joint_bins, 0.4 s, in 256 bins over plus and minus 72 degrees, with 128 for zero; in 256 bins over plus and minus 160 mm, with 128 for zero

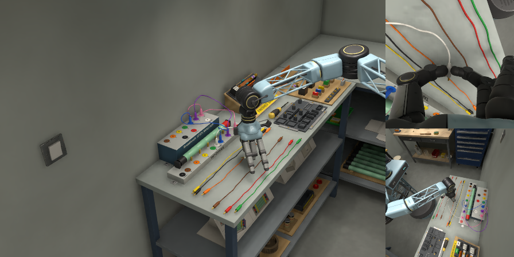R joints 48 89 80 98 92 -80 95, 740 -18 40, -3 3 -100, -70 71 4, 4, tips 0 -16 158, 30 120 161, 0 12 160, -30 118 162. Torso joints 605. Base. Camera 141 1331 1099, 46 -71 -52, -86 -51 -7

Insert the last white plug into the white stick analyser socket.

128 128 128 128 128 128 127 0 128 130 127 128 125 131 128 125 127 128 123 131 128 128 128 128
